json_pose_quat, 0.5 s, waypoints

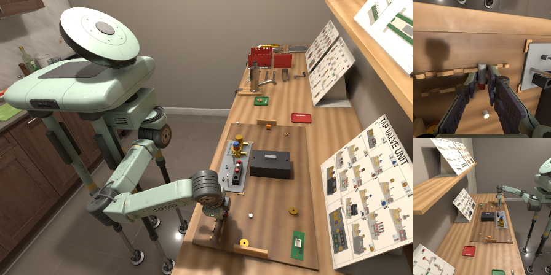R 562 -245 40, 0 34 -94, 1 94 34, 20. Base. Camera 723 -694 727, -28 75 -60, 96 26 -12
{"arm": {"position": [0.562, -0.245, 0.040], "rotation": [0.002, -0.002, -0.985, -0.173], "gripper": 0.020}, "base": [0.000, 0.000, 0.000]}

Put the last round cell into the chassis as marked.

{"arm": {"position": [0.562, -0.244, 0.036]}}
